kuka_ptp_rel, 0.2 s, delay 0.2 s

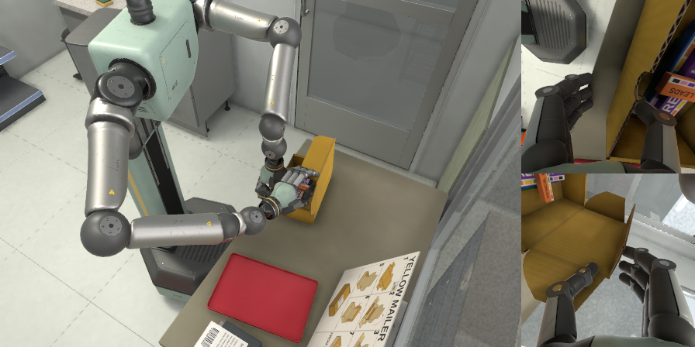R joints 57 70 -91 109 10 20 39, 565 -149 1042, 50 85 -16, -29 34 89, 30, tips 0 -24 145, 23 28 148, 0 24 147, -23 24 147. L joints 93 -9 -122 86 -57 4 8, 442 -87 859, 1 -1 -100, 100 5 1, 43, tips 0 30 144, 23 -30 146, 0 -30 146, -23 -30 147. Torso joints 800. Base. Camera 645 -867 1934, -20 61 -77, 96 28 -3

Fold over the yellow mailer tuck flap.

R: PTP_REL {A1 3.20, A2 2.20, A3 1.06, A4 -2.94, A5 -9.27, A6 6.21, A7 3.27}
R: GRIP(32.7)
L: PTP_REL {A1 0.01, A2 0.05, A3 0.01, A4 0.06, A5 0.02, A6 -0.02, A7 0.00}
L: GRIP(57.5)
